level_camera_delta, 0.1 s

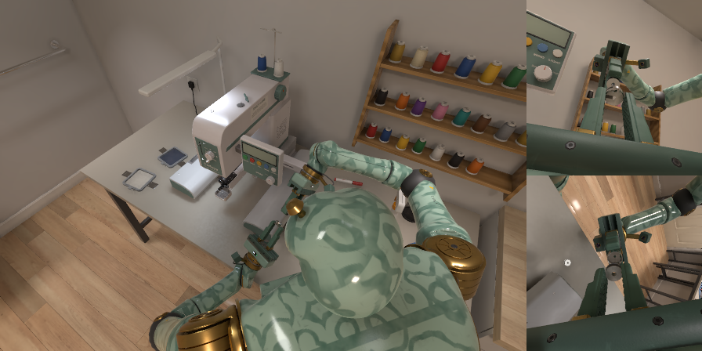R 70 705 494, -53 70 -47, -52 -71 -47, 19. L 34 754 459, 52 -72 46, 66 -1 -76, 22. Base. Camera 1014, -1 74 67, 100 1 0

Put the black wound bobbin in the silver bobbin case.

R494506495495493496494 L500500500500500500490 B500500500
